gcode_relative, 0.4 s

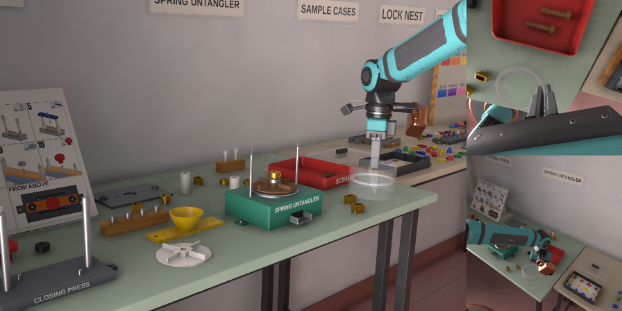R 508 -219 71, 0 0 -100, 47 -88 0, 4. Camera -207 982 396, 70 -68 -23, -69 -72 2

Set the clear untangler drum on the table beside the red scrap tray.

G91 G1 X0.0 Y0.0 Z0.0 A0.0 B0.0 C0.0 S0.2
